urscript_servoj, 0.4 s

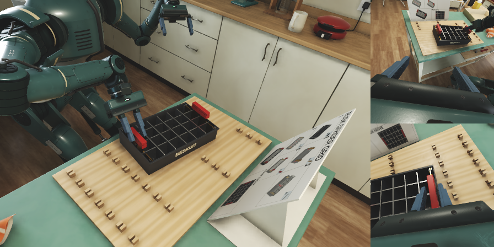R joints 107 58 -115 139 -129 95 117, 410 -282 103, 53 -39 -75, -59 -81 0, 29. L joints 18 45 24 130 -84 97 -14, 377 256 228, 46 -69 -56, -83 -55 0, 110. Torso joints 293. Base. Camera 625 -815 633, -11 77 -63, 96 24 12
servoj([1.8606, 1.0202, -2.0065, 2.4231, -2.2575, 1.6617, 2.0501]) # right
rq_move(187) # right
servoj([0.3140, 0.7835, 0.4271, 2.2725, -1.4598, 1.6918, -0.2521]) # left
rq_move(0) # left
set_torso([0.293])
set_base([0.000, 0.000, 0.0000])

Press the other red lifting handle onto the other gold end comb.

servoj([1.9139, 1.0439, -1.9498, 2.4182, -2.1583, 1.6733, 1.9895]) # right
servoj([0.3127, 0.7829, 0.4284, 2.2730, -1.4598, 1.6921, -0.2528]) # left
